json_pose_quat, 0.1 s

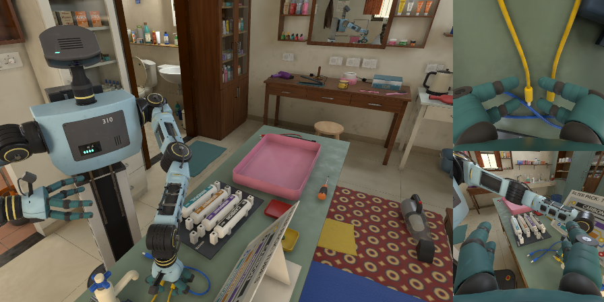R 348 -128 306, 10 97 -21, 100 -10 0, 112, tips 19 -66 131, 19 66 131, -19 66 131, -19 -66 131. L 555 -6 14, -1 0 -100, -81 -58 1, 24, tips 19 20 109, 19 -20 109, -19 -20 109, -19 20 109. Base. Camera 1044 -182 764, -68 55 -49, 64 77 -1
{"right": {"position": [0.348, -0.128, 0.306], "rotation": [0.423, -0.578, -0.521, -0.465], "gripper": 0.112, "thumb": [0.019, -0.066, 0.131], "index": [0.019, 0.066, 0.131], "middle": [-0.019, 0.066, 0.131], "ring": [-0.019, -0.066, 0.131]}, "left": {"position": [0.555, -0.006, 0.014], "rotation": [0.001, 0.889, -0.457, -0.006], "gripper": 0.024, "thumb": [0.019, 0.020, 0.109], "index": [0.019, -0.020, 0.109], "middle": [-0.019, -0.020, 0.109], "ring": [-0.019, 0.020, 0.109]}, "base": [0.000, 0.000, 0.000]}

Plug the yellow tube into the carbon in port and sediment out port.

{"left": {"position": [0.557, -0.009, -0.005], "rotation": [-0.001, 0.890, -0.456, -0.001], "ring": [-0.019, 0.021, 0.109]}}
